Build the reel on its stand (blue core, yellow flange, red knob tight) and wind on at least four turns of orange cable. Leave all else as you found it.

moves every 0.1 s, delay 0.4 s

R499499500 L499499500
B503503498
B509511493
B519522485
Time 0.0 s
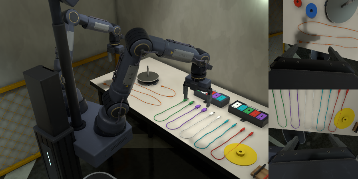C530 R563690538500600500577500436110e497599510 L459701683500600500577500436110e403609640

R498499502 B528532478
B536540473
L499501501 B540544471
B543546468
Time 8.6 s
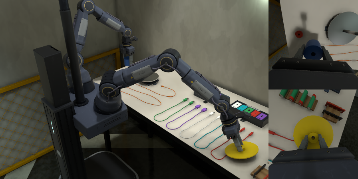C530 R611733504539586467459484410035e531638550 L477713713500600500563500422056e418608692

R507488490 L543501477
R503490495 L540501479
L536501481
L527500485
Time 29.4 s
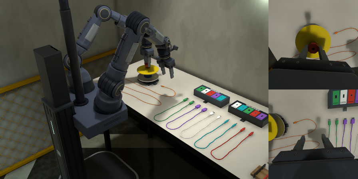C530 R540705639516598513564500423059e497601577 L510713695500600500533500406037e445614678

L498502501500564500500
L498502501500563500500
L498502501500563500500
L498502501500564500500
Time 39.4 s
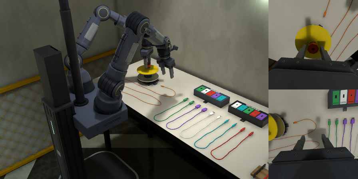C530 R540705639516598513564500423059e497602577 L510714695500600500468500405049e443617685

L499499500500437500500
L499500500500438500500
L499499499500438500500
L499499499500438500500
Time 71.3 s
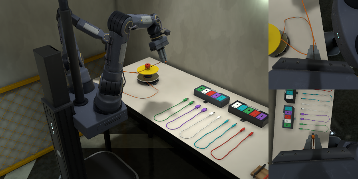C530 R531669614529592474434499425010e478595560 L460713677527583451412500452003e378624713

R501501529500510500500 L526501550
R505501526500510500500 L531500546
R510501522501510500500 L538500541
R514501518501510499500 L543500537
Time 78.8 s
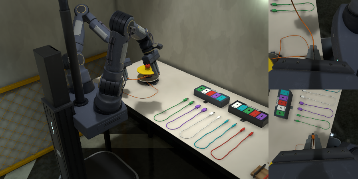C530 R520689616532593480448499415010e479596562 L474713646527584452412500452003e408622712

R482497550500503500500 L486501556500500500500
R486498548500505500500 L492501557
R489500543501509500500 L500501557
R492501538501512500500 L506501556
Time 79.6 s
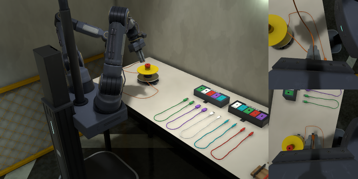C530 R502687657530593477440500420010e475598598 L459713690527583451412500452003e371634718

R514501523501516500500 L537501542e537525516
R517501519501516500500 L542501536e544523513
R521501515500516500500 L548500530e550521509
R523501510500516500500 L551500524
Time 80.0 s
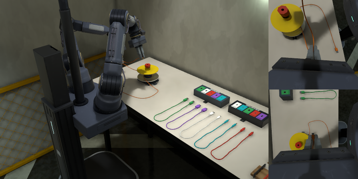C530 R502688671524592471425499434010e474606614 L468714712527583450412500452003e377642724

R526500505500516499500 L554500517
R529500500500515499500 L556501510
R533501494500514500500 L558501501
R536502488501513500500 L559501494
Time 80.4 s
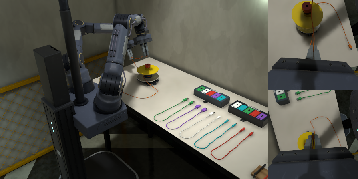C530 R510688680517593466411499454010e477615625 L485714728527583450412499452003e394652730

R539504480501510500500 L558501484502499498500
R540504474500507500500 L555502477503498497500
R539506466500504500500 L549502469502498496500
R539507460500502499500 L544502463501499497500
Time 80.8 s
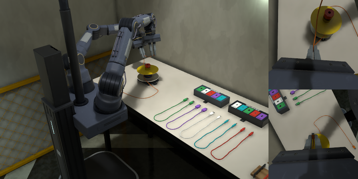C530 R523689680509593463403499474010e484622630 L508715732526583450412499452003e419660728

R536508454500500499500 L536502457502500499500e527504481
R532508451500498500500 L528502452502500502500e523501482
R526509449500496500500 L518502449502500504500e517497485
R521509448500494500500 L510502448503501505500e512494487
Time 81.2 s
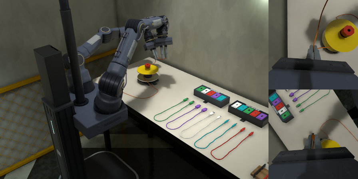C530 R539691669506593463401499483010e493623627 L531717723530583453413504451003e439664720

R516510445500492500500 L500503445504501505500e505488492
R510509447500490500500 L490503446505500504500
R500510452500489499500 L479504450505500503500
R493510462500489499500 L472503457505500503500
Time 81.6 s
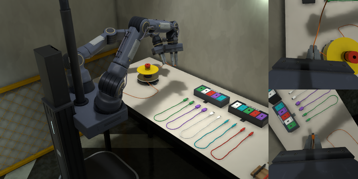C530 R553695649507593463402500480010e498617616 L542718704527585455413502451003e449664714

R489508473500491500500 L471503469504500502500
R490506483500493500500 L476501480503501502500
R493503493500496500500 L486501491
hold
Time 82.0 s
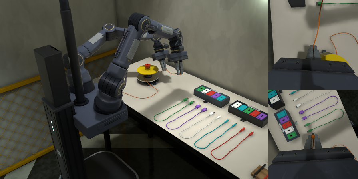C530 R556700628513593465406500466010e498609603 L537720682522590461412500452003e448656712

R499499500
L499499499
hold
L499499499500500500533
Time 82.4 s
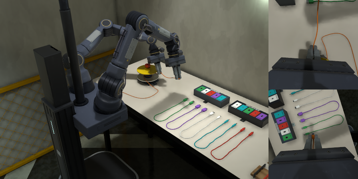C530 R553702622516593466409500458010e496605597 L530721675519591465412500452003e444649713

L499499500
hold
hold
hold
hold
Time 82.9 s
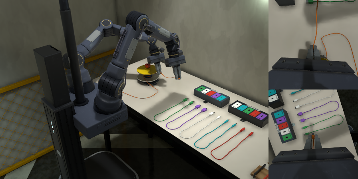C530 R553702622516593466409500458010e496605596 L530721674519591464412500452003e444649713

L499497500
L497485505
R497500498 L493471511
R486502493499497500500 L486462519501499500500e482485506
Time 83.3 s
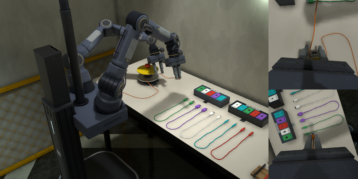C530 R553702622516593466409500458010e496605596 L530721674519591464412500452036e444649713

R473506488499493499500 L480463524501498501500
R459511485498489499500 L469473531502496503500
R450514485498486499500 L460486535503495504500
R444516489497484498500 L455494539503494505500
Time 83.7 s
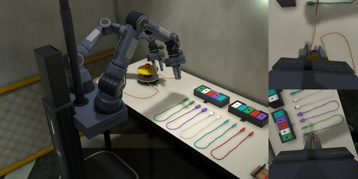C530 R553702622516593466409500458010e496605596 L528715677519591464412500452036e441646713

R442516495497484498500 L454496539503494505540
R442514502497485498500 L455496538504494505540
R442513507498487499500 L455496537504493505540e462487504
R442512512498488499500 L454496536504493505540e462488502
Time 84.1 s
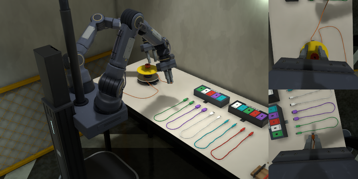C530 R538707616522592466416500445010e489600590 L517704689518593468415498448036e429638716

R443510517498489499500 L453497536504494504529
R445506523499488499500 L454497535504494504500
R446504528500488500500 L454496536505493504500
R449502534500488501500e479505521 L454496536505493504500
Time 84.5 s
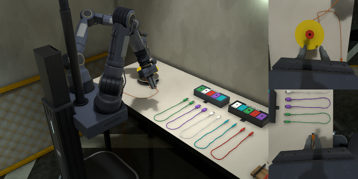C530 R514713616532589469430500428010e479597591 L497702705514596474420495440051e412632718

R452501539500488501500e480507522 L453497536505494504500
R456500544500487501500e480509524 L454497536504494504500
R459500547501486500500e479511525 L453496536504493504500
R464500551501486500500 L453496536505493504500
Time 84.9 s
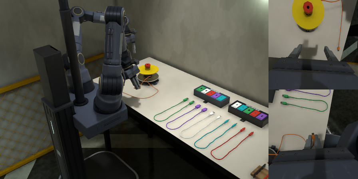C530 R491716625539588473444500417010e468598599 L478701720511598481427495432080e397626716

R469499553500486501500 L454496535505493504500
R475499556500486501500 L455496535505493504500e482495491
R480500558501485500500 L455496535505493503500e483497493
R485500560501485500500 L456496534505494503500e485498493
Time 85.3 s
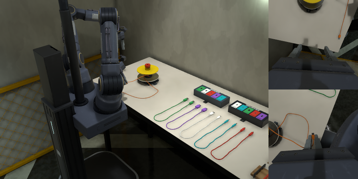C530 R472717642543588481460500408010e459602609 L458700735507599487434495425080e385621711

R489499560501485500500 L461496530504494503500
R496499561501484500500 L470497523503495502500
R501500562501484500500 L480497515503497501500
R507500562501484500500 L489498507
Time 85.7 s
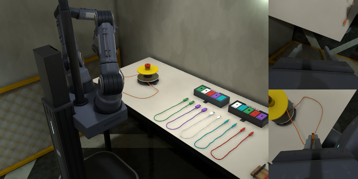C530 R460717666546588490480499402010e453609620 L438699750503600495442497418080e377618707

R512499561501484500500
R518499560501483500500
R523499559501483500500
R529499556501483500500
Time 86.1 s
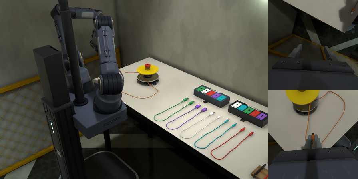C530 R457717692547588500502499400010e451619631 L425698760501600499448500415080e373618705

R534499552501483500500
R540499550504482499500
R545499546507481499500
R550498538508482498500
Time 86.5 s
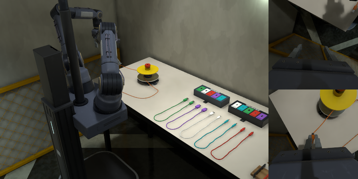C530 R463717717545588511525499403010e454631642 L424698761500600500448500415080e373617705

R555497533509483496500
R557497525509485495500e536511498
R560498517508487495500
R563499507507492496500
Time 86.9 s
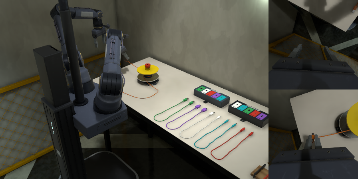C530 R477717739541588525548503412010e463644648 L424698761500600500448500415080e373617704

R561500498505496497500
R561499489503501498500
R559499482501504500500
R557499474499506501500
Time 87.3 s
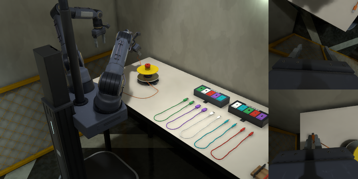C530 R500716751538581543566508426010e477649649 L424697761500600500448500415080e373617705

R554500466497508502500
R548501458495511504500
R543502452493515506500
R537502446492520507500
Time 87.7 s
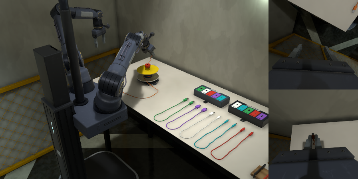C530 R526717748540579547567510427010e490650645 L424698761500600500448500415080e373617705

R531502441491526509500
R521501438492530509500
R513501435493533509500e511488485
R504501432495535507500
